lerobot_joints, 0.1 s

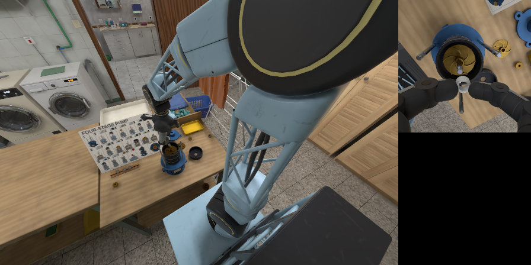R joints -20 -2 -10 130 -1 47 49, 492 68 1094, 9 1 -100, 78 -62 6, 12, tips 0 -20 158, 30 95 176, 0 15 160, -30 96 176. Torso joints 481. Base. Camera 8 162 1631, 58 -35 -73, -51 -86 0
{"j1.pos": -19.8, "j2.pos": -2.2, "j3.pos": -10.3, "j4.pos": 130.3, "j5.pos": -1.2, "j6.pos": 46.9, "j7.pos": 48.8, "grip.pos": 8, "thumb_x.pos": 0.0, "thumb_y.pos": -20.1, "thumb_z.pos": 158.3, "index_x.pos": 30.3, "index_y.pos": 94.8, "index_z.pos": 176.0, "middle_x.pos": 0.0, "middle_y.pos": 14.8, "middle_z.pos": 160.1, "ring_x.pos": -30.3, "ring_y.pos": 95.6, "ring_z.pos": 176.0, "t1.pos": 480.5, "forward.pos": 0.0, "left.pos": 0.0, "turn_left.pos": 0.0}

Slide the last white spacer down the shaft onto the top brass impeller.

{"j1.pos": -19.8, "j2.pos": -1.9, "j3.pos": -10.3, "j4.pos": 130.4, "j5.pos": -1.0, "j6.pos": 46.8, "j7.pos": 48.5, "grip.pos": 0, "thumb_x.pos": 0.0, "thumb_y.pos": -15.0, "thumb_z.pos": 155.8, "index_x.pos": 30.3, "index_y.pos": 94.8, "index_z.pos": 176.1, "middle_x.pos": 0.0, "middle_y.pos": 7.2, "middle_z.pos": 156.3, "ring_x.pos": -30.3, "ring_y.pos": 94.9, "ring_z.pos": 175.7, "t1.pos": 480.5, "forward.pos": 0.1, "left.pos": 0.0, "turn_left.pos": 0.0}
